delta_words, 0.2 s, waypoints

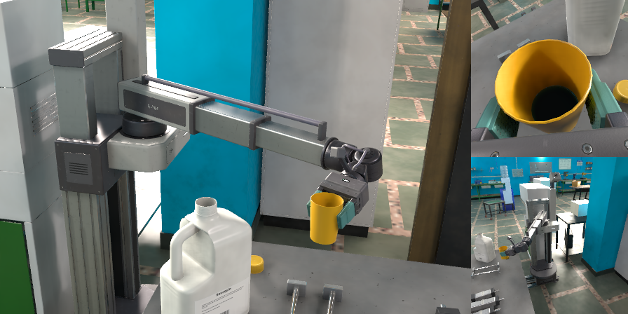R 213 600 1097, -61 33 -72, -76 0 65, 66. Base. Camera 773, 1 39 92, 100 -2 0

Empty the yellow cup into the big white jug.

R up 29 tipaway 0 close 3 B500500500
